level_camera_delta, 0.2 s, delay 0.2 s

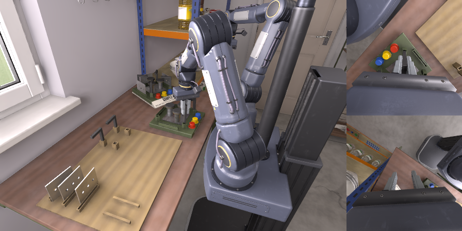R 301 368 1161, 0 100 0, 29 0 -96, 40. L 64 500 816, 0 100 -1, -93 0 -36, 11. Base. Camera 1482, 1 54 84, 100 -2 0

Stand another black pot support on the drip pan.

R500500500 L500506500499500500489 B500500500
